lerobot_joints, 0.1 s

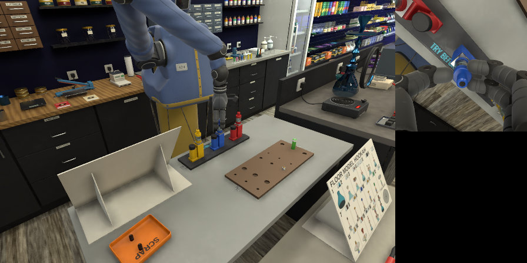R joints 125 18 -125 131 -52 12 -129, 541 -27 135, 0 0 -100, 83 -56 0, 18, tips 0 -22 158, 15 18 159, -15 19 160. Torso joints 688. Base. Camera 1379 -538 640, -80 37 -48, 44 89 -5
{"j1.pos": 125.4, "j2.pos": 17.8, "j3.pos": -124.7, "j4.pos": 130.8, "j5.pos": -52.4, "j6.pos": 12.2, "j7.pos": -129.1, "grip.pos": 12, "thumb_x.pos": 0.0, "thumb_y.pos": -22.1, "thumb_z.pos": 158.2, "index_x.pos": 15.2, "index_y.pos": 17.6, "index_z.pos": 159.4, "middle_x.pos": -15.2, "middle_y.pos": 19.0, "middle_z.pos": 159.5, "t1.pos": 687.6, "forward.pos": 0.0, "left.pos": 0.0, "turn_left.pos": 0.0}

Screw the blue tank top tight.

{"j1.pos": 124.6, "j2.pos": 18.2, "j3.pos": -123.8, "j4.pos": 130.8, "j5.pos": -53.5, "j6.pos": 11.9, "j7.pos": -104.7, "grip.pos": 2, "thumb_x.pos": 0.0, "thumb_y.pos": -15.7, "thumb_z.pos": 155.3, "index_x.pos": 15.2, "index_y.pos": 12.6, "index_z.pos": 157.5, "middle_x.pos": -15.2, "middle_y.pos": 14.5, "middle_z.pos": 157.6, "t1.pos": 688.9, "forward.pos": 0.2, "left.pos": 0.0, "turn_left.pos": 0.0}
